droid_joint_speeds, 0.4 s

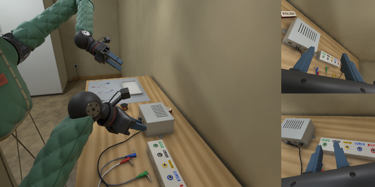R joints 22 44 -13 137 -135 80 20, 673 -241 215, 72 36 -59, 45 -89 1, 26. L joints -47 135 53 145 -144 55 149, 616 80 334, 78 -35 -52, 8 -76 64, 60. Torso joints 689. Camera 618 -721 570, 11 89 -44, 99 -12 0

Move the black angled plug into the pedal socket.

[-0.09, -0.19, -0.37, 0.00, -0.50, 0.26, 0.30, 0.77, 0.00, 0.00, 0.00, 0.00, 0.00, 0.00, 0.00, 0.45, 0.000]
